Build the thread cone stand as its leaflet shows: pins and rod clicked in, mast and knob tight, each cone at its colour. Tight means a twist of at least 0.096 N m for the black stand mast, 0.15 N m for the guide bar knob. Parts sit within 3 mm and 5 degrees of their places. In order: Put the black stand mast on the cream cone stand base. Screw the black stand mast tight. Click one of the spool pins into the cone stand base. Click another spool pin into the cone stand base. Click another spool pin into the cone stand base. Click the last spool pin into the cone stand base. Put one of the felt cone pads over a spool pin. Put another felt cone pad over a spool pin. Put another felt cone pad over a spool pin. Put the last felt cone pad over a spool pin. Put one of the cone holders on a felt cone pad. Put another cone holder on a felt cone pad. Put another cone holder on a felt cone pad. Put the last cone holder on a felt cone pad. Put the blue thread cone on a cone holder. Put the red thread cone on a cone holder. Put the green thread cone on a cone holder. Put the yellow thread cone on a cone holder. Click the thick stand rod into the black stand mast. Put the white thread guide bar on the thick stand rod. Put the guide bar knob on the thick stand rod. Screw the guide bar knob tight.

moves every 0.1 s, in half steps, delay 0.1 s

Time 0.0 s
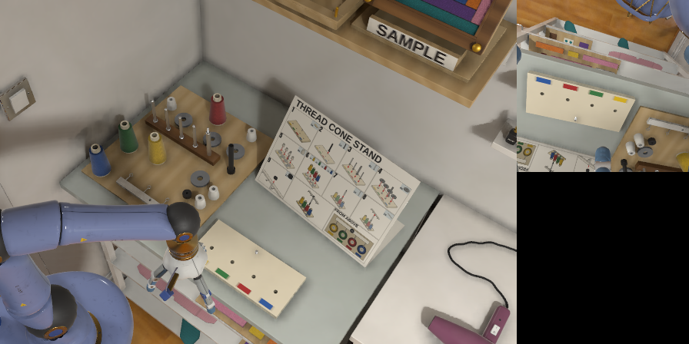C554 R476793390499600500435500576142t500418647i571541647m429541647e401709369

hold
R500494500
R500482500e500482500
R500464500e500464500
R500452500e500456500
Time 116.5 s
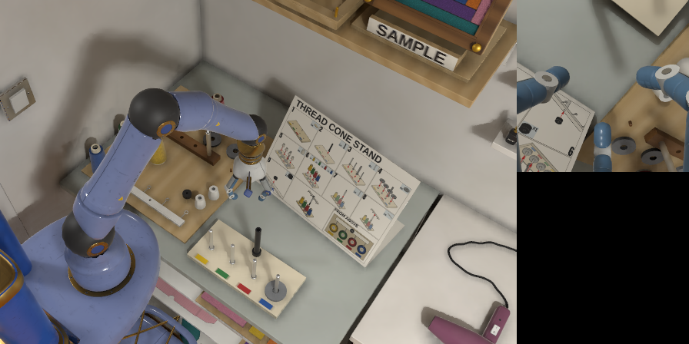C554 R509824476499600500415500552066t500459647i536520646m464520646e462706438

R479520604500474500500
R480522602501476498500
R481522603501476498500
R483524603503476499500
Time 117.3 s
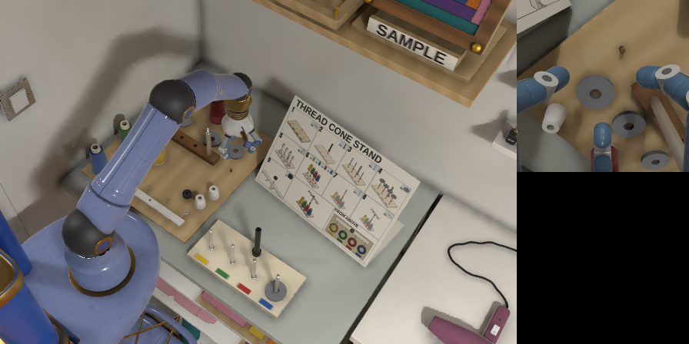C554 R501834521499600499402500518066t500459647i536520646m464520646e467726462

R497526533501490498500
R498516514501496498500
hold
hold
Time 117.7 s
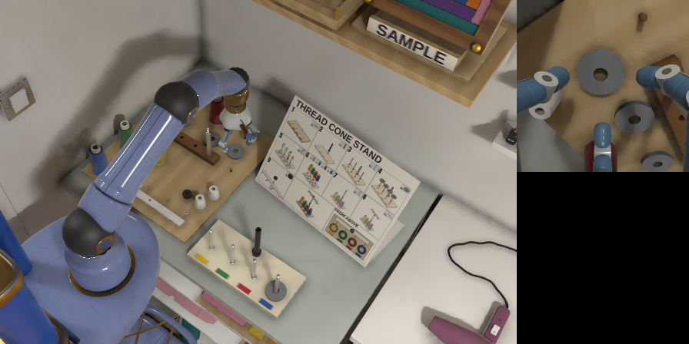C554 R500839529500600500400500510066t500459647i536520646m464520646e468733468

hold
hold
R503518499
R504536500
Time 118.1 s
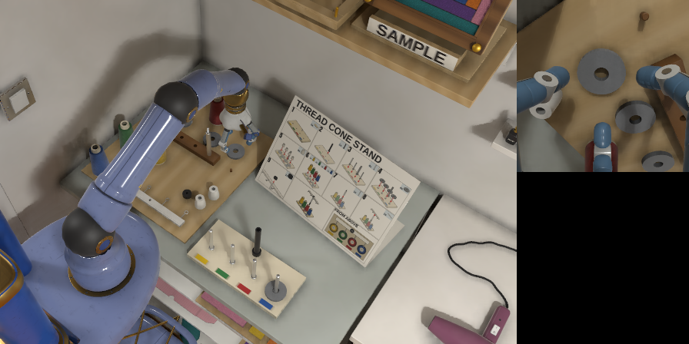C554 R500839529500600500400500510066t500459647i536520646m464520646e468733468

R504542502
R500542500
R500536500
R500526500
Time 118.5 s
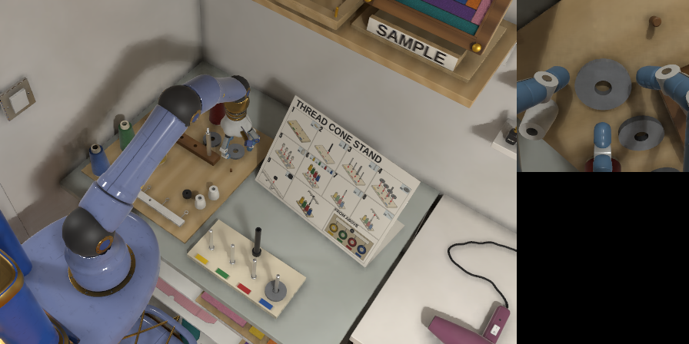C554 R500847530500600500400500510066t500459647i536520646m464520646e470738470

R500514500
hold
Rm500501500
hold
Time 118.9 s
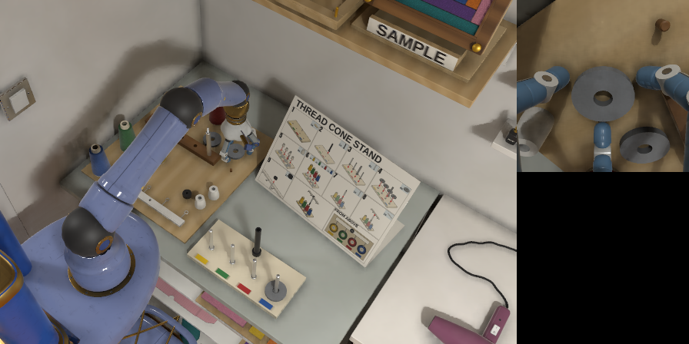C554 R500851529500600500400500510066t500459647i536520646m464520646e470740471

Rt500503500i498499501m502499500
R500504500t500505500i496498501m504498500
Rt500505500
R500506500t500505500i496498500m504498500
Rt500505500i496498500m504498500
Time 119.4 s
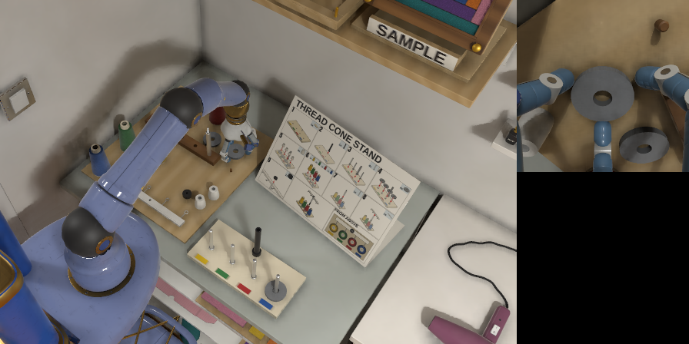C554 R500851529500600500400500510060t500464647i535520647m467519646e470740471

R502506501502500501500t500505500m504498500
Rt500499500i496498500m500500501
Rt500499500m499500500
R499506502i496498500
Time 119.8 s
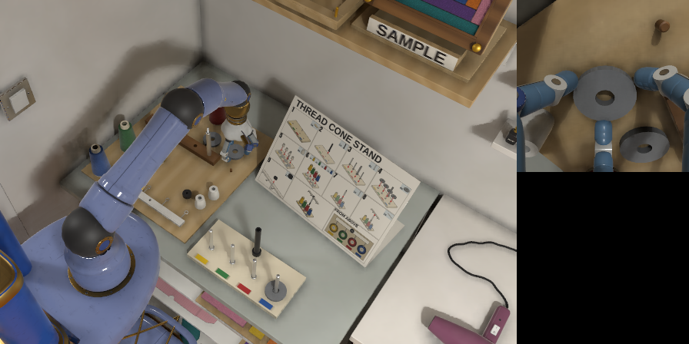C554 R500851529499600500400499510057t500466647i534519646m469519647e471740471

Ri496498500
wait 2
R500504500i496498500
R500490500
R502474496501502498500t500503499m504498499
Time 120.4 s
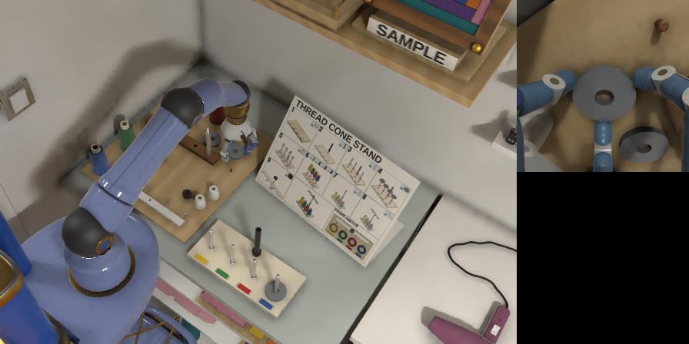C554 R500851529499600500400499510057t500465647i533519646m468519647e471740471

R503452477500510500500t500506498i495497498m507496498
R505440457500518500500
R506438433500524500500t500505499i494497499
R508440419500526500500i495497499m506496499
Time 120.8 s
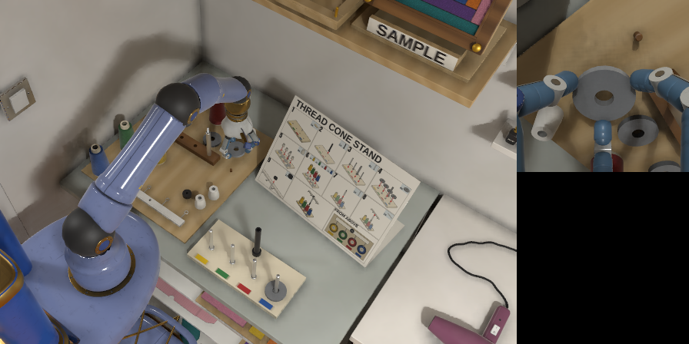C554 R501841523500600501402500519053t500467646i531517646m469518646e469732467

R510446409499526502500e482432445
R511452405499526502500
R510456402499526502500
R511458401497528501500
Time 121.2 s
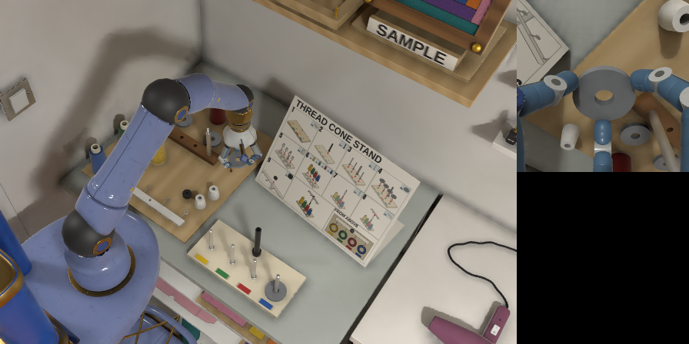C554 R503829503500600501408500538053t500467646i531517646m469518646e465717454

R513462399497528501500
R513464399497528501500
R514466398499526502500
R512470397499526502500
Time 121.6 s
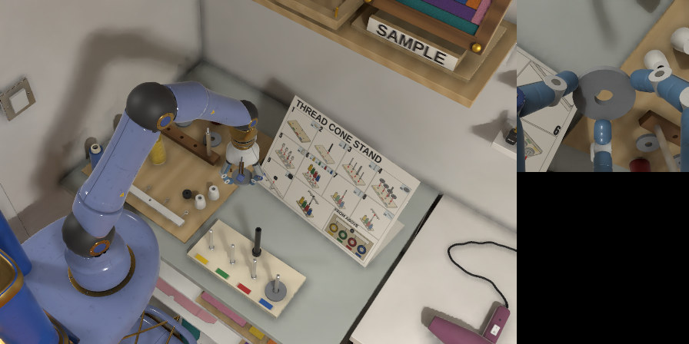C554 R505822484501600501416500555053t500467646i531517646m469518646e460706441

R513472395497528501500
R515474396497528501500
R515478396499526502500
R516484394497526501500
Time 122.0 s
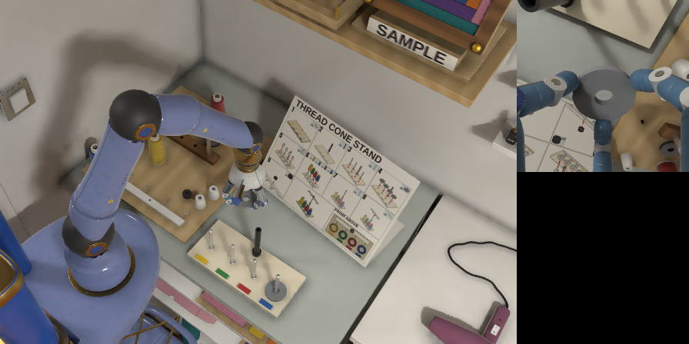C554 R508815459500600501431499572053t500467646i531517646m469518646e455700430

R516488394497528501500m507497498
R515494396497528501500
R516504398497526501500
R515516407500524500500
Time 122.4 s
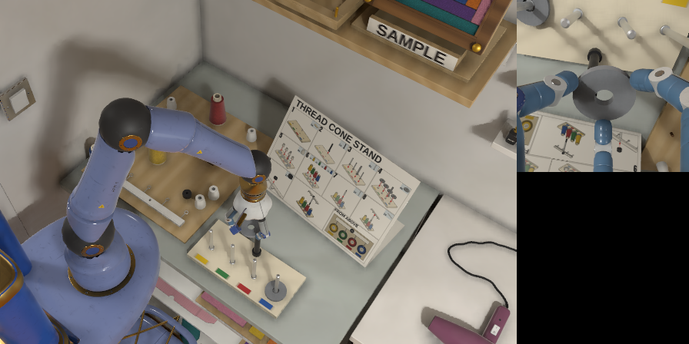C554 R511813439500600501445499584053t500467646i531517646m470518646e452697422

R512528429500520500500
R508534454498516499500
R505530478498510499500
R500520494498506499500
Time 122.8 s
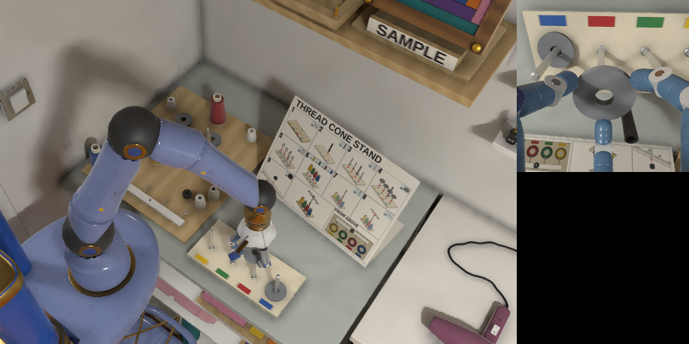C554 R514820423500600501460499591053t500467646i531517646m470518646e456699418

R498510499
hold
hold
hold
R503510499502500501500
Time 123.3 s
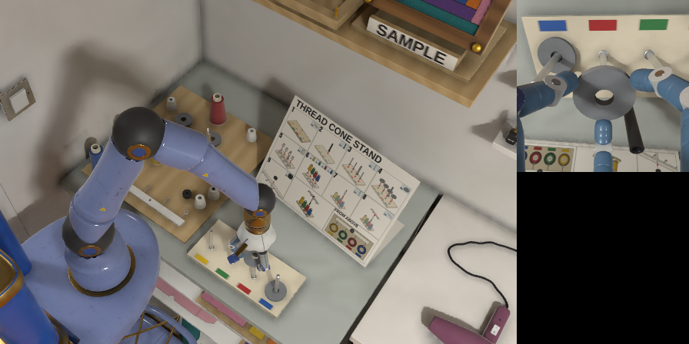C554 R514822422500600500461500592053t500467646i531517646m470518646e458700419

R503520497
R503526499
R500532500i494498498
R500544500
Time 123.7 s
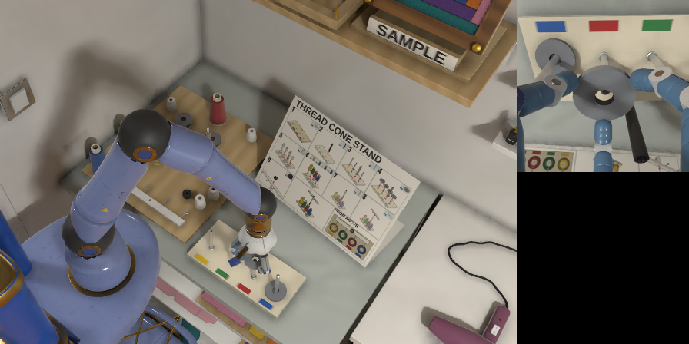C554 R514825422499600501461499592053t500467646i531517646m470518646e461701419

R500556500
R500562500
R500562500500500500500
R500556500
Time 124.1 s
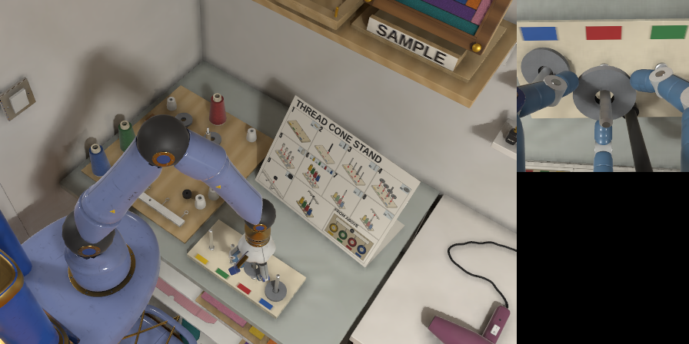C554 R514837422499600501461499592053t500467646i531518646m470518646e469706419

R500544500
R498532499
R498522499
R500510500
